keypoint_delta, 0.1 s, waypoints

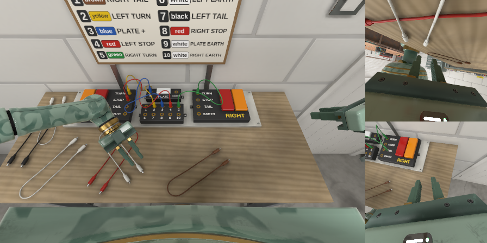R 404 393 280, -25 79 56, 91 -1 41, 26. L -161 544 196, 56 57 -60, 73 -1 68, 26. Base. Head 0 57. Camera 604, 0 84 54, 100 0 0

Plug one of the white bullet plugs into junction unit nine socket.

R500500499 L500525490499500500499500500 B500499500 E498500
